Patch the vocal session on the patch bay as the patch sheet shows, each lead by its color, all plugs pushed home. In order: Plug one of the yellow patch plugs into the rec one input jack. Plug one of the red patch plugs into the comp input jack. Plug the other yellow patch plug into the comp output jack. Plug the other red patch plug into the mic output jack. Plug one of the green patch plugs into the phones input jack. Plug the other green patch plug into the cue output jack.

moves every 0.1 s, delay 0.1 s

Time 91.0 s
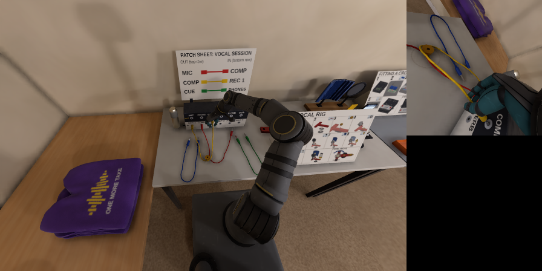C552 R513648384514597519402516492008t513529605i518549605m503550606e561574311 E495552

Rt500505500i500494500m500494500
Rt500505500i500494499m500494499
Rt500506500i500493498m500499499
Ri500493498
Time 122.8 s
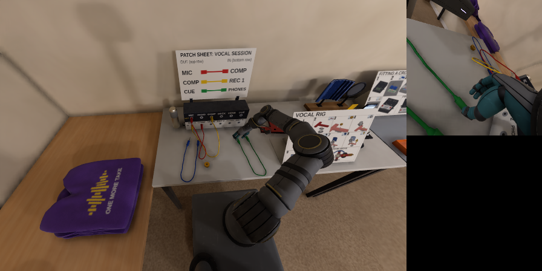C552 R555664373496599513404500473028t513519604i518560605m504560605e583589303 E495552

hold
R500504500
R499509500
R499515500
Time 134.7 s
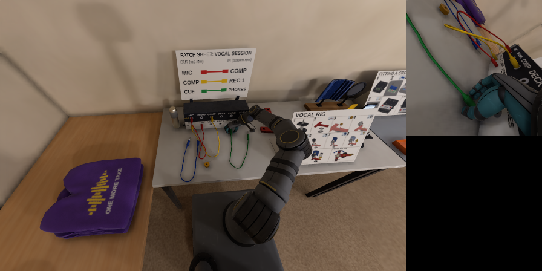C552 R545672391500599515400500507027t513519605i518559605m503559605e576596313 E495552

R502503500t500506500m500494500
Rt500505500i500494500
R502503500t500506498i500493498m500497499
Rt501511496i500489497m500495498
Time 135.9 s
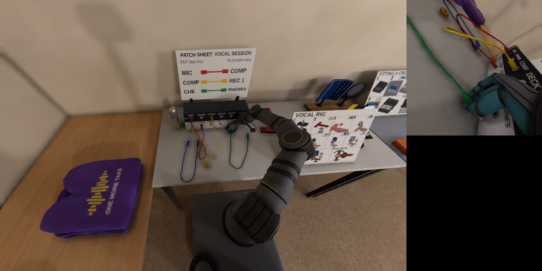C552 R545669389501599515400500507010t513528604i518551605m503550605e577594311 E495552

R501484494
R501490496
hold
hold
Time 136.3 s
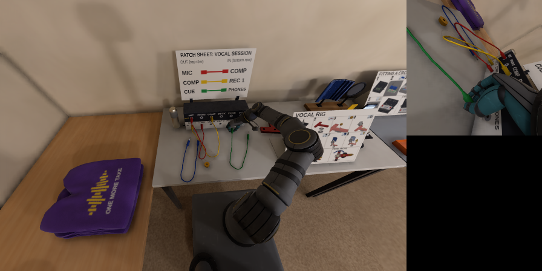C552 R545663387501599515400500507010t513528604i518551605m504550605e578589309 E495552

hold
R499500501500498497500
R498500501500496494500
R497500502500492489500
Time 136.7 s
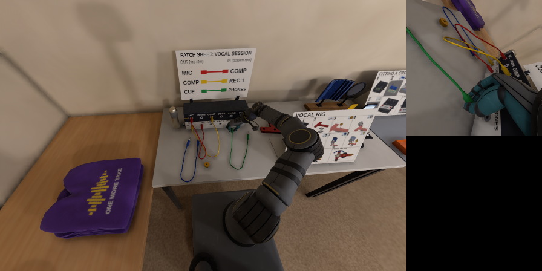C552 R545663387503599514400502505010t513528604i518551605m504550605e578589309 E495552

R496500503500489485500
R495500504501487484500
R496500504501488485500
R497500504500492489500
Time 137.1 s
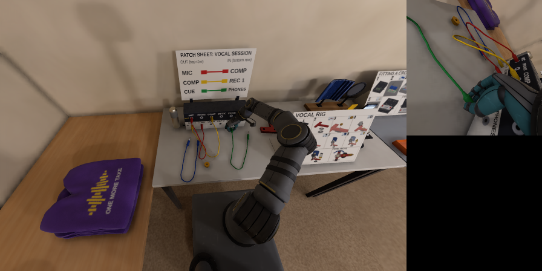C552 R544663388517597516402519492010t513528604i518551605m504550605e572586312 E495552

R499499504500496493500
R499499503
hold
hold
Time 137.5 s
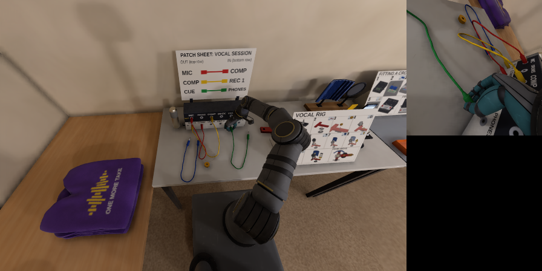C552 R544663389524595517405527487010t513528604i518551605m504550605e568585314 E495552

hold
R500500502
R500500504
R500500506500499500500
R500500507
R499500507
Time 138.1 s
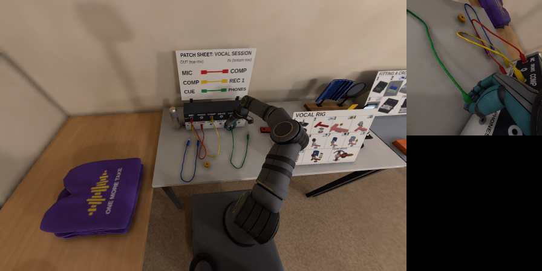C552 R544663390524595517405527487010t513528604i518551605m504550605e567586315 E495552

R499500507501500500500
hold
hold
hold
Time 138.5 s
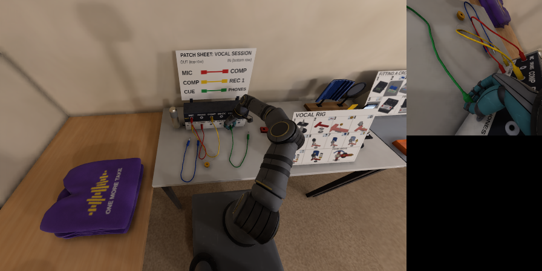C552 R544663393524595518405527486010t513528604i518551605m504550605e566588317 E495552

hold
R500499504t501514495i499490496m500494497
R500499507t501515495
R500500509m500493497
R500500510t501517494i500489496
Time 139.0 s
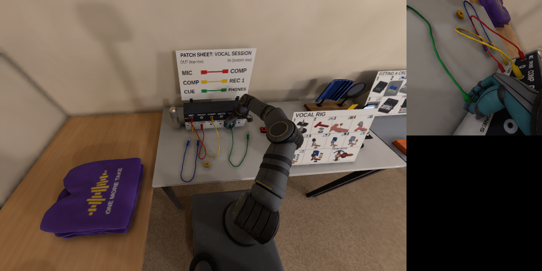C552 R544663394524595518405527487010t514528604i517550605m503550605e566589318 E495552

R500500508500500500500t500519492i499487495m500492496
Rt501522491i499486494
Rt501522491i499485494m501491496
hold
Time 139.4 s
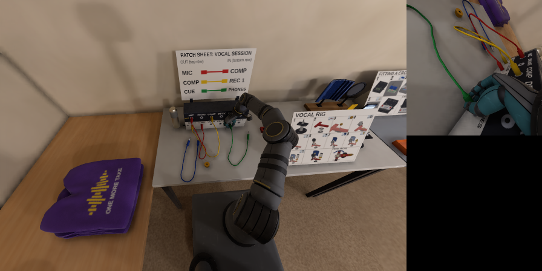C552 R543663396524595518405527486009t514528604i517550605m503550605e564591319 E495552

hold
Rt500512496i499492497m500495498
R500500500t499500500i499500500m499500500
Rt500499500i499501500m499501500
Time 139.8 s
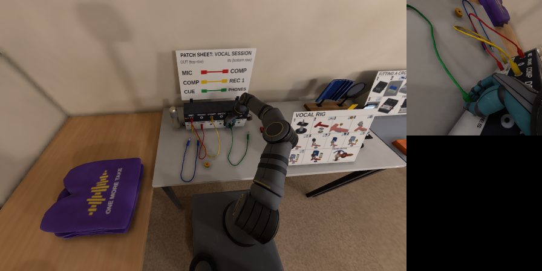C552 R543663396524595518405527486010t514528604i518550605m504550605e564591319 E495552

R501500498t500499500i500502500m499502500
R501501491501501500500t500498500i500502500m500502500
R502502484502503500500t500498500i500503500m500503500
R502503479503504501500t500497500i500503500m500503500
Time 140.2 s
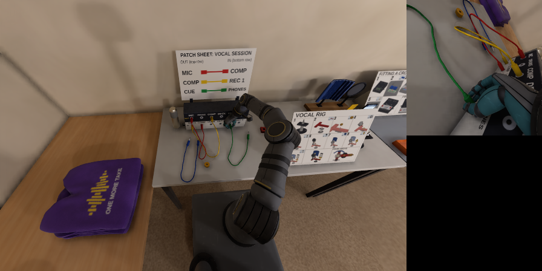C552 R544663394524595519405527487015t514526604i518553605m503552605e565590318 E495552

R502503478503505501500m500503500
R501502485t499498500
R501501492
hold
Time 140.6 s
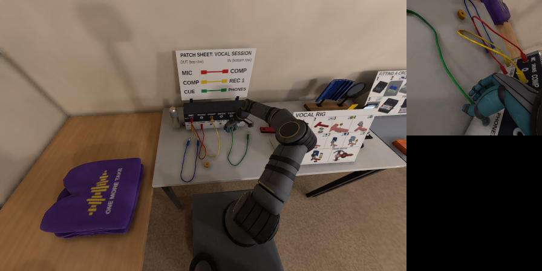C552 R544664388525595521404527493020t514523604i518556605m503555605e570583312 E495552

Rt499503500i500497500m500497500
Rt499505500i500495500m500495500
R500499501i500495500m500495500
Rt500505500i500494500m500495500
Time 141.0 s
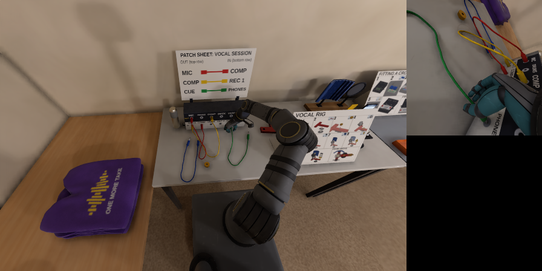C552 R544664388525595520404527493014t513526605i518553606m503552605e570583312 E495552

Rt500505500i500494500m500495500
Ri500494500m500495500
Rt500505500i500494500m500494500
Rt500505500i500494499m500494500
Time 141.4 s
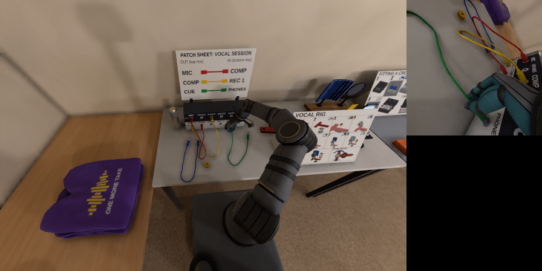C552 R544664388525595520404527493003t513531605i518546606m503547606e570583312 E495552

Ri500493498m500500499
Rt500507500
Rt501514495i499491497m501493497
Rt502522490i498486494m501489496
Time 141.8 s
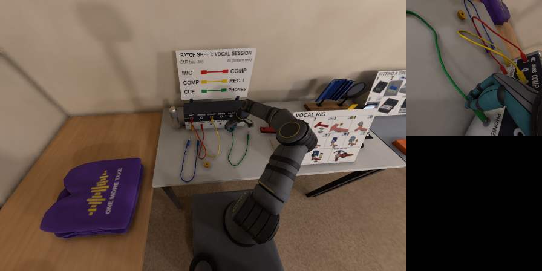C552 R544664388525595520404527493001t513532606i518543606m503547606e570583312 E495552

Rt502523489i498485493m501489496
Ri498485493m500490496
Ri500485493m500490496
R500500503t503524490
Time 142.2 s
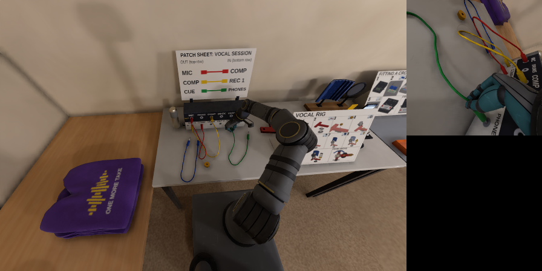C552 R544664388525595520404527493000t512532605i517542605m503544606e570583312 E495552

R500500505t503525489i498484493m502490495
R500500507t504529486i498482491m502489494
R500500510t504532483i498479489m501487493
R500500512t505536480i497477487m500486492
